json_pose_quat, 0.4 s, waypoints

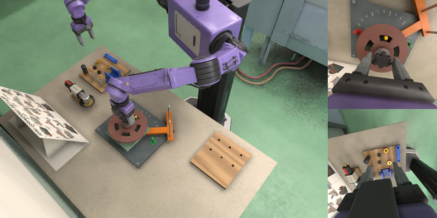R 510 -359 1022, 0 0 -100, -96 -26 0, 59. L 563 158 975, 0 0 -100, -31 95 0, 58. Base. Camera 735 807 1965, -28 -50 -82, -84 54 -4
{"right": {"position": [0.510, -0.359, 1.022], "rotation": [0.001, -0.795, 0.606, 0.001], "gripper": 0.059}, "left": {"position": [0.563, 0.158, 0.975], "rotation": [0.001, 0.155, -0.988, 0.000], "gripper": 0.058}, "base": [0.000, 0.000, 0.000]}

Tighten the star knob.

{"right": {"position": [0.510, -0.359, 1.021]}, "left": {"position": [0.563, 0.157, 0.975], "rotation": [0.001, 0.595, -0.804, 0.000]}}
